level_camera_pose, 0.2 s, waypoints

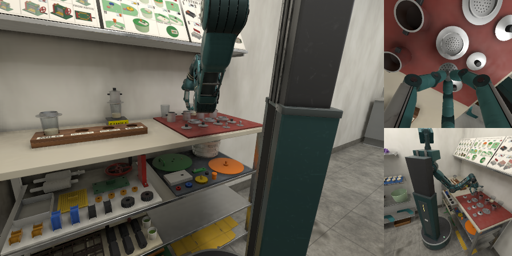R -4 158 1011, 0 100 -1, 60 0 -80, 7, tips 0 -12 152, 11 6 152, -10 6 152. Base. Camera 266, 1 26 96, 100 -3 0
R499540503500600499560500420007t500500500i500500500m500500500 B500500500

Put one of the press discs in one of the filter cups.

R487537510500600500563500422000t500509495i487493492m513493492
